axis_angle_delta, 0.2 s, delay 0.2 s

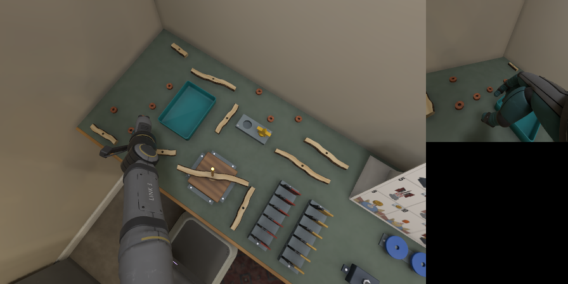R 430 436 142, -18 40 -90, 91 41 0, 24, tips 12 14 105, 13 64 106, 5 36 62. Base. Camera 417 146 729, 19 13 -97, 57 -82 0

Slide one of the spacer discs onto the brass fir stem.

position: -0.4 6.6 -7.2; rotation: -0.34 -0.47 0.81 0.7; gripper: 2.4; thumb: 0.0 0.0 0.0; index: 0.0 0.0 0.0; middle: 0.0 0.0 0.0
base: 0.0 0.0 0.0
